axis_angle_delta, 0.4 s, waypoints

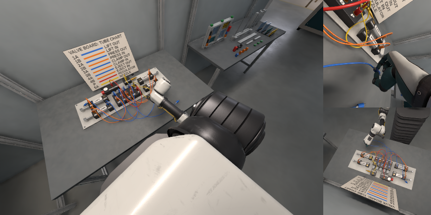R 381 -420 74, -12 -40 -91, 95 -30 0, 3, tips 17 33 107, 18 58 109, 7 45 63, -11 43 56, -22 42 51. Base. Head -45 60. Camera 39 -51 695, 35 -35 -87, -71 -71 0

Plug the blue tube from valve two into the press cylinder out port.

position: -2.2 -1.1 -5.7; rotation: -0.95 0.30 0.03 12.3; gripper: 0.0; thumb: 0.1 0.8 -0.4; index: 0.2 -0.7 -0.4; middle: 0.0 0.0 0.1; ring: 0.0 0.0 0.0; little: 0.0 0.0 0.0
